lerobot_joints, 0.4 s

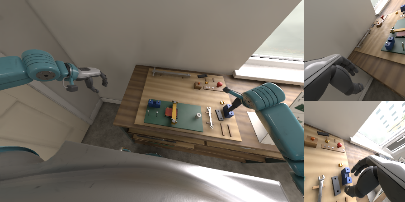R joints 22 44 -20 123 14 -105 72, 445 -353 138, 0 1 -100, 72 -70 -1, 41, tips 15 19 124, 24 75 125, 6 75 125. L joints 100 87 -105 131 63 -48 33, 411 319 199, 0 0 -100, -94 34 -1, 33, tips 15 -23 124, 23 -70 126, 7 -71 126. Torso joints 328. Base. Camera 129 12 589, 53 9 -85, 17 -99 0
{"right_j1.pos": 22.0, "right_j2.pos": 44.3, "right_j3.pos": -20.4, "right_j4.pos": 123.5, "right_j5.pos": 14.1, "right_j6.pos": -105.4, "right_j7.pos": 71.6, "right_grip.pos": 43, "right_thumb_x.pos": 15.2, "right_thumb_y.pos": 18.6, "right_thumb_z.pos": 124.1, "right_index_x.pos": 23.7, "right_index_y.pos": 74.8, "right_index_z.pos": 125.0, "right_middle_x.pos": 6.4, "right_middle_y.pos": 74.8, "right_middle_z.pos": 124.9, "left_j1.pos": 99.7, "left_j2.pos": 87.5, "left_j3.pos": -105.4, "left_j4.pos": 131.1, "left_j5.pos": 62.5, "left_j6.pos": -47.7, "left_j7.pos": 33.2, "left_grip.pos": 35, "left_thumb_x.pos": 15.1, "left_thumb_y.pos": -22.6, "left_thumb_z.pos": 124.4, "left_index_x.pos": 23.5, "left_index_y.pos": -70.4, "left_index_z.pos": 125.7, "left_middle_x.pos": 6.7, "left_middle_y.pos": -71.3, "left_middle_z.pos": 125.7, "t1.pos": 327.7, "forward.pos": 0.0, "left.pos": 0.0, "turn_left.pos": 0.0}

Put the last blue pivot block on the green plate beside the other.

{"right_j1.pos": 25.0, "right_j2.pos": 38.4, "right_j3.pos": -21.5, "right_j4.pos": 115.4, "right_j5.pos": 6.3, "right_j6.pos": -112.1, "right_j7.pos": 80.5, "right_grip.pos": 43, "right_thumb_x.pos": 15.2, "right_thumb_y.pos": 18.8, "right_thumb_z.pos": 124.0, "right_index_x.pos": 23.6, "right_index_y.pos": 74.9, "right_index_z.pos": 125.0, "right_middle_x.pos": 6.3, "right_middle_y.pos": 74.9, "right_middle_z.pos": 124.8, "left_j1.pos": 99.7, "left_j2.pos": 87.5, "left_j3.pos": -105.3, "left_j4.pos": 131.0, "left_j5.pos": 62.6, "left_j6.pos": -48.0, "left_j7.pos": 33.1, "left_grip.pos": 35, "left_thumb_x.pos": 15.0, "left_thumb_y.pos": -22.3, "left_thumb_z.pos": 124.4, "left_index_x.pos": 23.4, "left_index_y.pos": -70.4, "left_index_z.pos": 125.7, "left_middle_x.pos": 6.6, "left_middle_y.pos": -71.5, "left_middle_z.pos": 125.7, "t1.pos": 327.7, "forward.pos": 0.0, "left.pos": 0.0, "turn_left.pos": 0.0}
